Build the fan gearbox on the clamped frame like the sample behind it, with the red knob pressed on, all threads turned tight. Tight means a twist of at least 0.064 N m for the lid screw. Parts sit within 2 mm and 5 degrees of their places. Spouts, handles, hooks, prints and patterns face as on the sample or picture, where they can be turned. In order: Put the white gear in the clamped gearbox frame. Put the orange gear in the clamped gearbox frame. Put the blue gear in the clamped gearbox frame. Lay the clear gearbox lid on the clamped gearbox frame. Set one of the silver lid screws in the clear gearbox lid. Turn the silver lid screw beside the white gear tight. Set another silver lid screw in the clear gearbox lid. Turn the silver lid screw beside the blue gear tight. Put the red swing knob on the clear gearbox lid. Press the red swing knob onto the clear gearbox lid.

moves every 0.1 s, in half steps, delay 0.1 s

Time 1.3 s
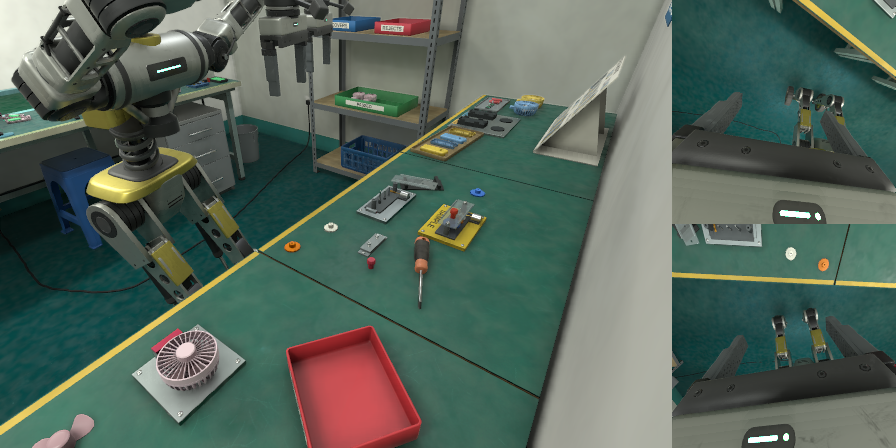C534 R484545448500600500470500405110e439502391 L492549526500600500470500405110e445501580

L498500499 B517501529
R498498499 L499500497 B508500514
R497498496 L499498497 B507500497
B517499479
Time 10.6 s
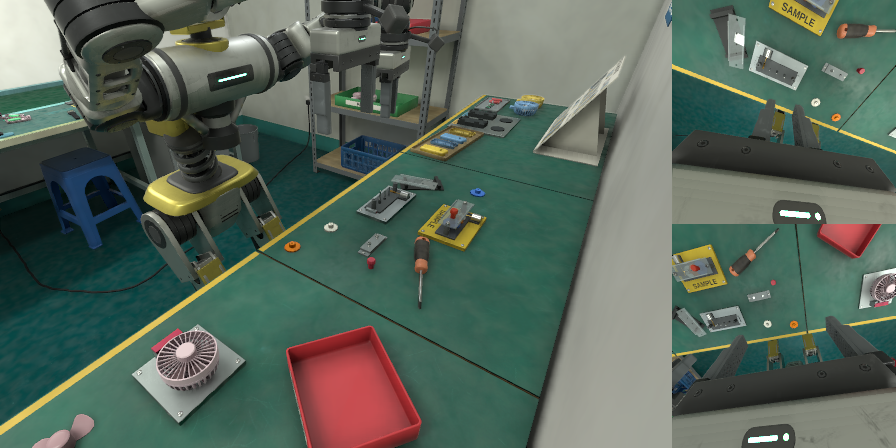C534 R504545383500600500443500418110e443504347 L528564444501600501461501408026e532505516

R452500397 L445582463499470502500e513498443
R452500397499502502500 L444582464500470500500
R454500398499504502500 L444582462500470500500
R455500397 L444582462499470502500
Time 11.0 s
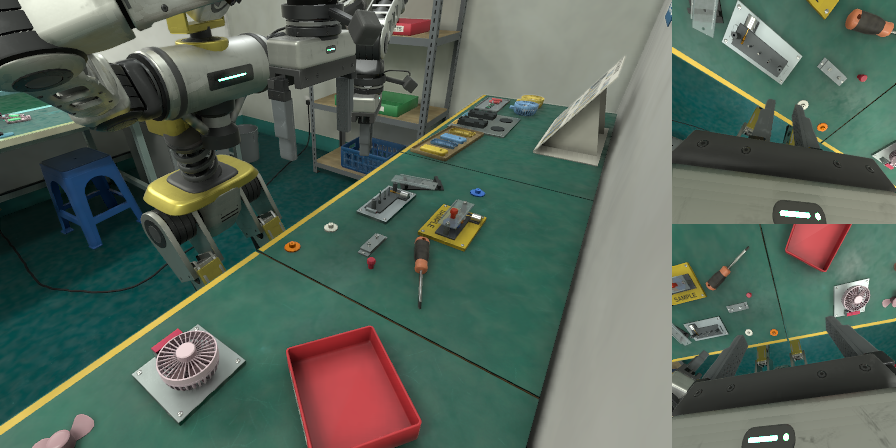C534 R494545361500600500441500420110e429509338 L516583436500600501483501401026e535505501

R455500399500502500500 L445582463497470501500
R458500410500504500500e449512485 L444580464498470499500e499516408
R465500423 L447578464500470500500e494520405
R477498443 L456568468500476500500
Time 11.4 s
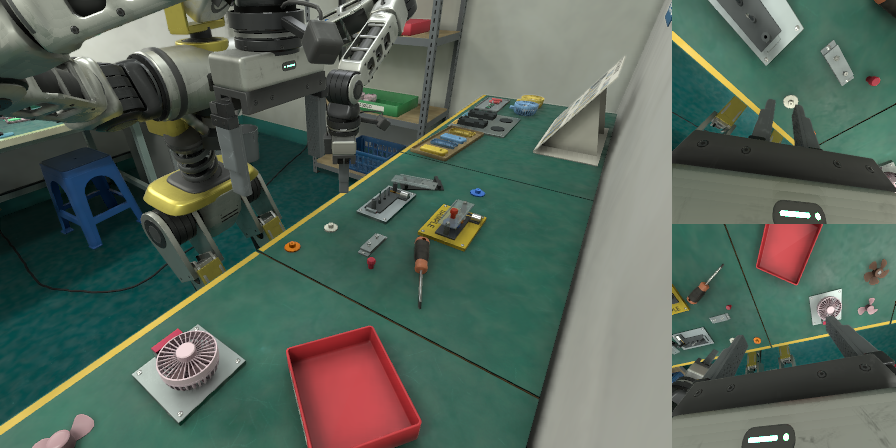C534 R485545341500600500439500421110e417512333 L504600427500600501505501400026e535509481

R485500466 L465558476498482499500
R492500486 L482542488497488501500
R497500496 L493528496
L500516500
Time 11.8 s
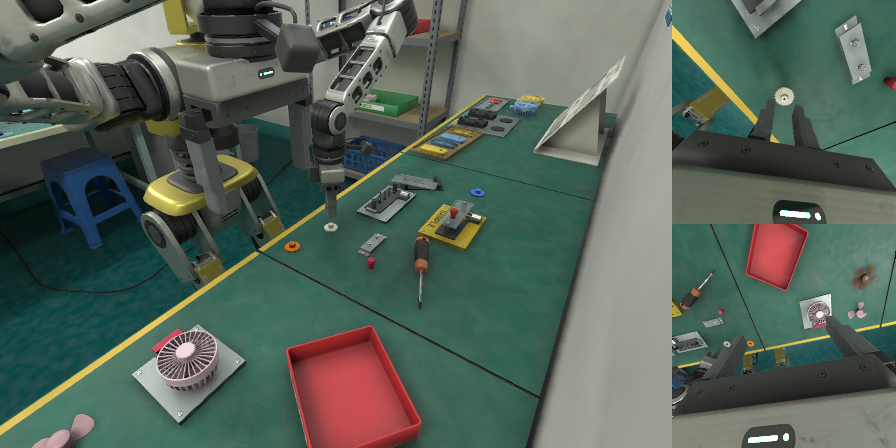C534 R483545336500600500439500421110e415513333 L499610424500600500515500401026e535515472

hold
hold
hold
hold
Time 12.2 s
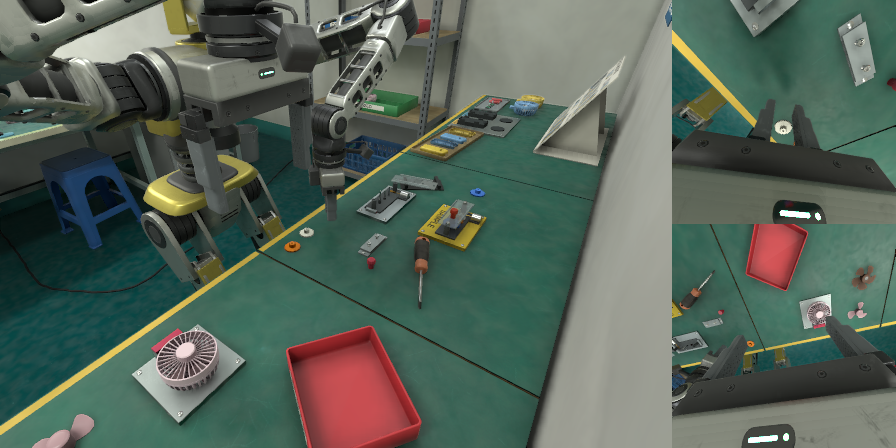C534 R483545336500600500439500421110e415513333 L499611424500600500514500401026e535515471

L492498498500496500500
L483496493501492498500
L469496490501484498500
L458498486500478500500
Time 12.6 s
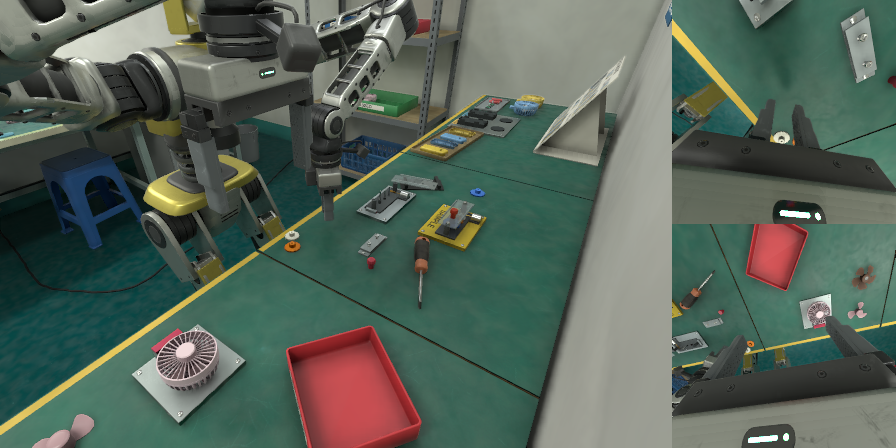C534 R483545336500600500439500421110e415513333 L495610423501600500521500402026e533515468

L451504484500474500500
L454508484500474500500
L467510489500482500500e482502467
L479506493499490502500
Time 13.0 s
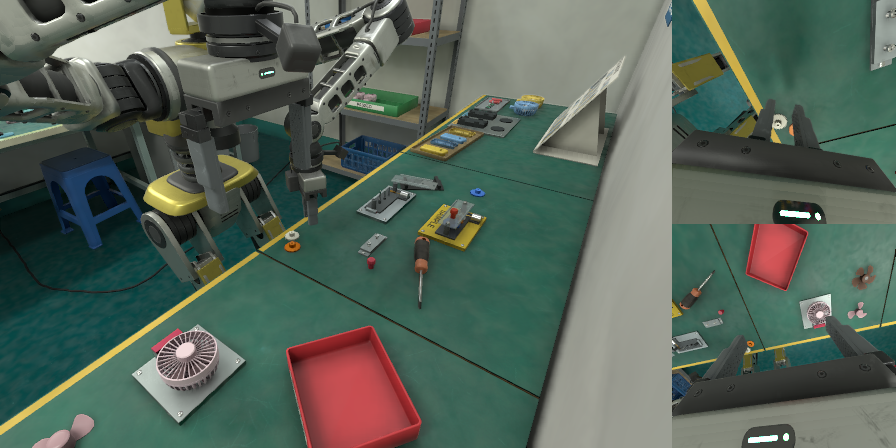C534 R483545336500600500439500421110e415513333 L485612419501600501538500408026e529516459

L490502497
L498500499500498500500
hold
L500500500
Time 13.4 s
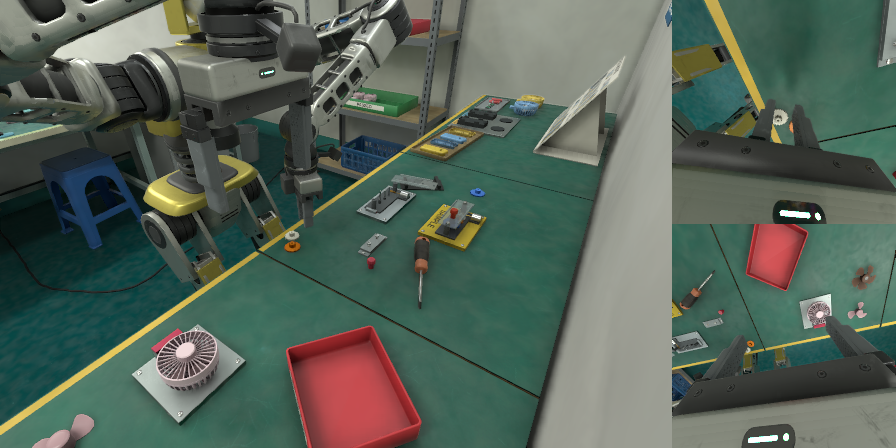C534 R483545336500600500439500421110e415513333 L485612419500600501540500408026e529516458

hold
L497500498500490500500
L492498498500476500500
L489496496500454500500
L483494493498436499500
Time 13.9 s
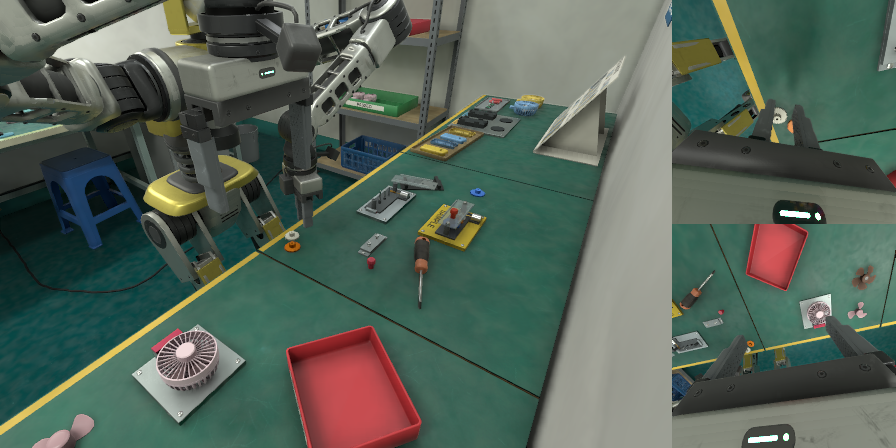C534 R483545336500600500439500421110e415513333 L483612419500600501557500418026e528516457

L479496493498426499500
L478500494500424500500e486494481
L481504494500424500500e484496480
L482506492500428500500e486500481
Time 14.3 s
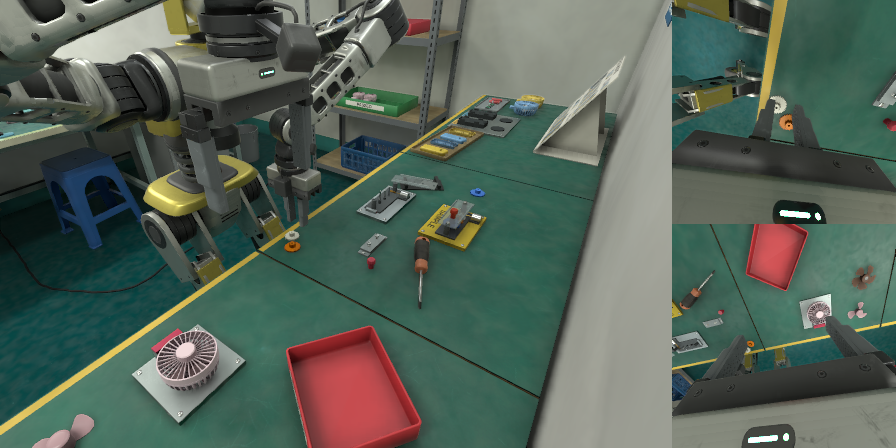C534 R483545336500600500439500421110e415513333 L479612417501600500592499460026e525515453

L485504494499446502500e489502487
L490504497499466502500
L496502500500484500500
hold
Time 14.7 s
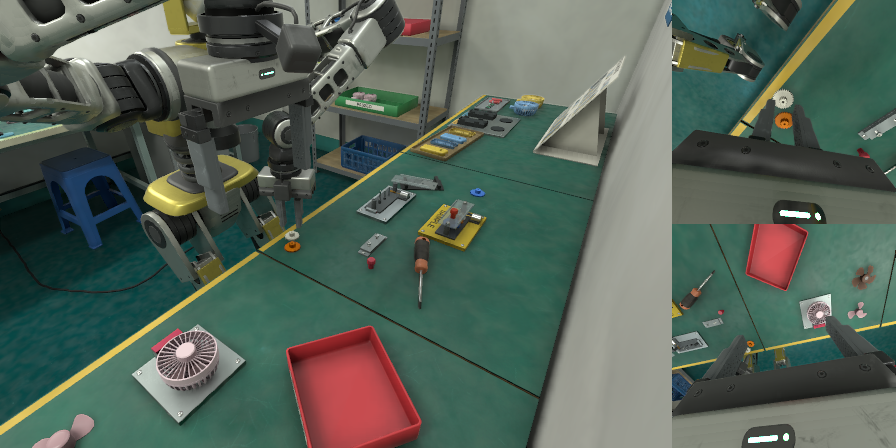C534 R483545336500600500439500421110e415513333 L476612416500600500599500488026e523515451

hold
hold
L500506500
L500514500
L500524500
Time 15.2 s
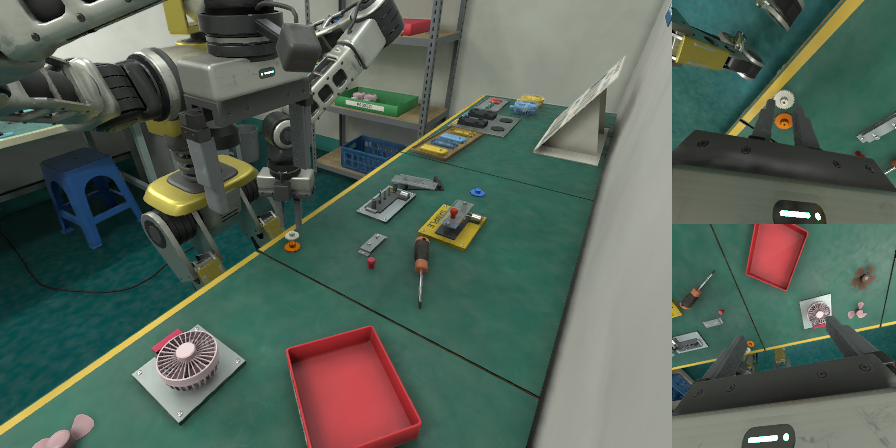C534 R483545336500600500439500421110e415513333 L476614416500600500599500488026e523516450

L500528500
L500524500
L500516500
L500510500
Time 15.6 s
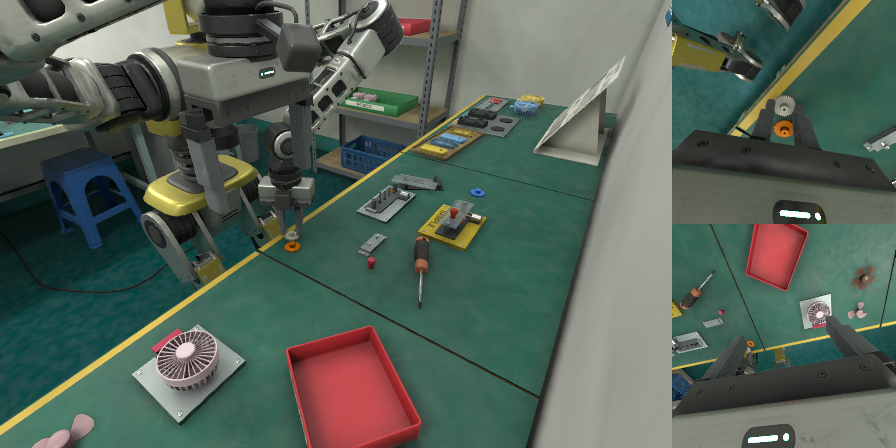C534 R483545336500600500439500421110e415513333 L476619416500600500599500488026e523519448

hold
L500502500
L500502500500500500475
hold
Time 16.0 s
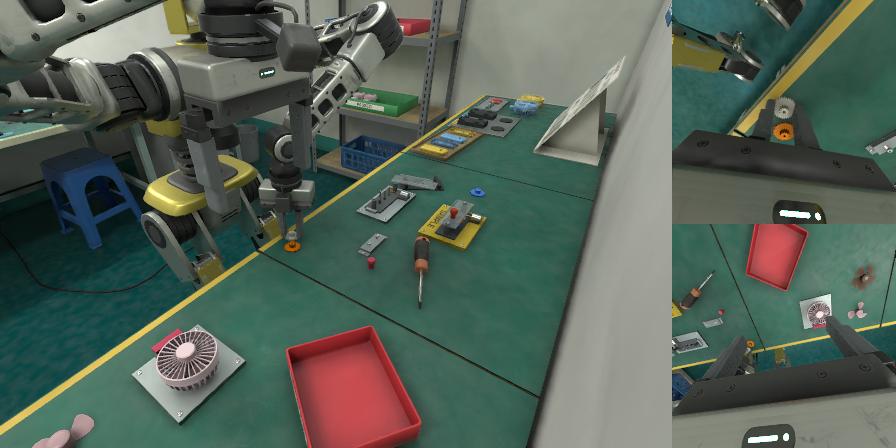C534 R483545336500600500439500421110e415513333 L476619416500600500599500488026e523520448

hold
hold
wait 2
L500492500
L502478501
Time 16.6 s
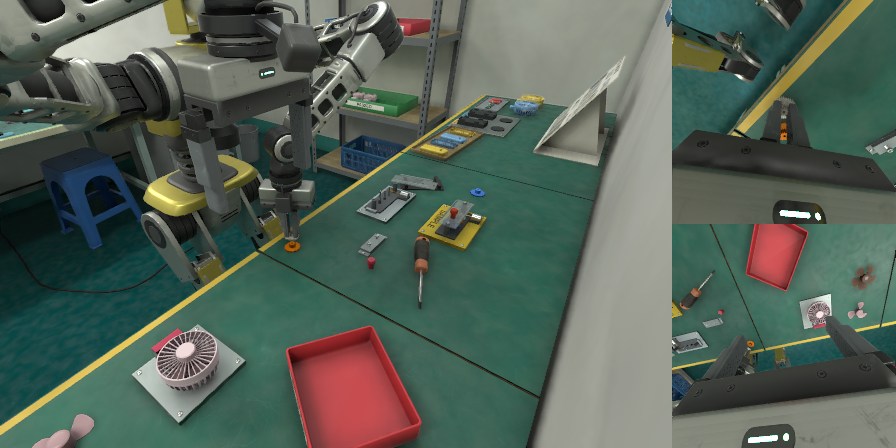C534 R483545336500600500439500421110e415513333 L476619416500600500599500488009e523519448

L505456503
L514442508500502500500
L536448522500510500500
L557464537500516500500
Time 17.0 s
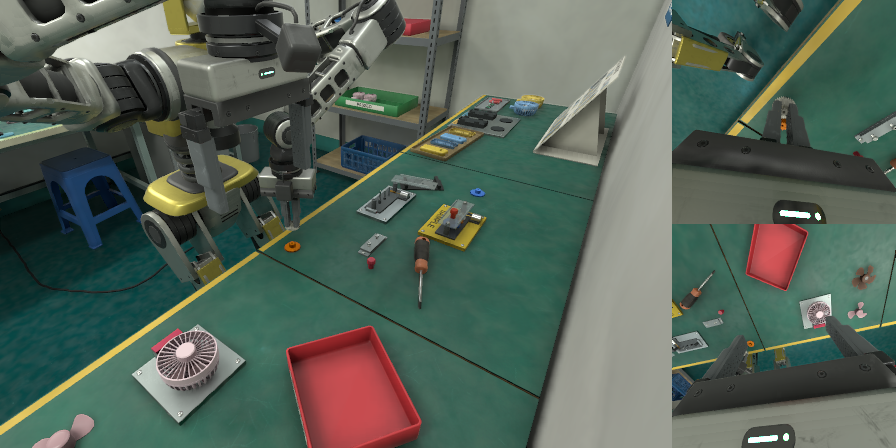C534 R483545336500600500439500421110e415513333 L479609417500600500599500487009e526513456

L574476548500518500500
L584484554502520501500e538482597
L587488558503522499500
L588486556501522498500
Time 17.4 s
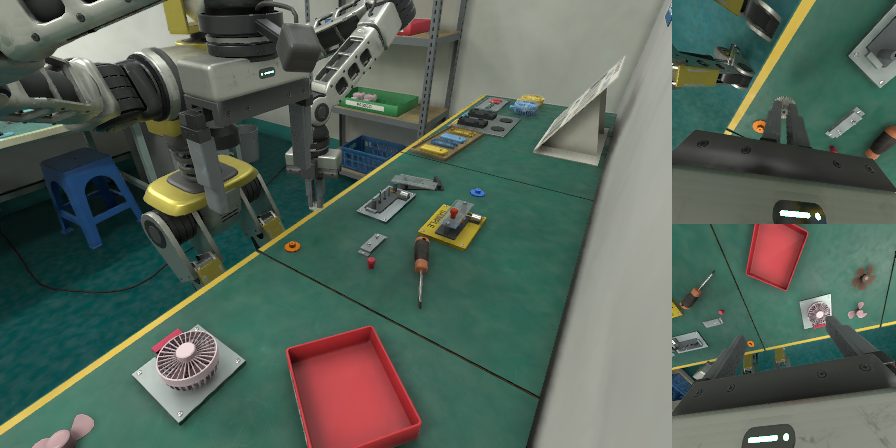C534 R483545336500600500439500421110e415513333 L495604428500600500596500472009e534509477

L588488556501522498500
L588492556500522500500e519528618
L588496556500522500500e516554623
L588498556501522498500e506558616
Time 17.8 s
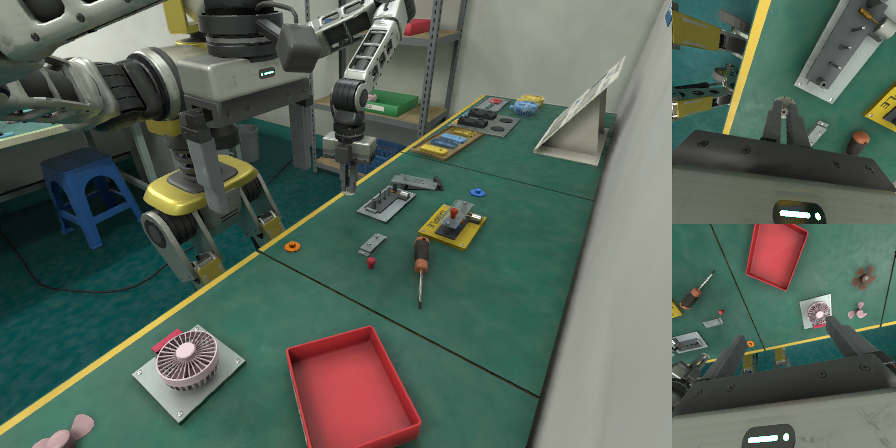C534 R483545336500600500439500421110e415514333 L517602442500600500589500455009e538515504

L586500555501522498500e495550598
L581502552501520498500
L566510542501516498500e488530558
L546518528500512500500e493534537
